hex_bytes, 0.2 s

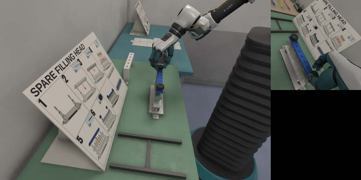R 132 330 648, 0 100 -1, -90 -1 -43, 21, tips 27 35 121, 23 71 126, 7 71 125, -10 41 62, -21 39 58. Base. Camera 470, 3 59 81, 100 -6 0

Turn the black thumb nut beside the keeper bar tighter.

7EB7FC7FF7F87FA7C78377A37887FB8077E68038007ED7FD8018038148008008007FC8017FD
